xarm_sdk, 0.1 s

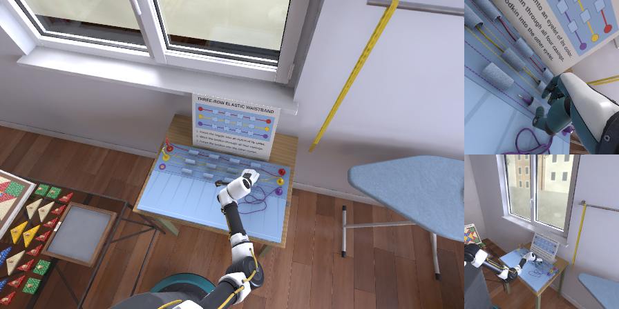R 407 -623 26, -14 -18 -97, 77 -64 0, 9, tips 17 30 106, 18 64 107, 6 43 74, -10 40 66, -21 39 59. Base. Camera 46 -361 1118, 44 -21 -88, -44 -90 -1
arm.set_servo_cartesian([407.1, -622.9, 26.2, 179.7, 13.2, 50.3])
arm.set_gripper_position(78)
arm.move_thumb(17.4, 29.9, 106.0)
arm.move_index(17.6, 64.2, 107.5)
arm.move_middle(6.3, 43.3, 74.1)
arm.move_ring(-9.8, 40.2, 66.0)
arm.move_little(-21.0, 38.9, 59.3)
base.move(0.0, 0.0, 0.0)

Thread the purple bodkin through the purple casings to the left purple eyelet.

arm.set_servo_cartesian([416.2, -609.9, 9.3, 179.9, 12.7, 50.6])
arm.set_gripper_position(64)
arm.move_thumb(17.4, 31.9, 106.0)
arm.move_index(17.6, 61.5, 107.5)
arm.move_middle(6.2, 43.4, 73.9)
arm.move_ring(-9.9, 39.8, 66.2)
arm.move_little(-20.7, 38.9, 59.4)
base.move(-0.1, 0.1, 0.0)
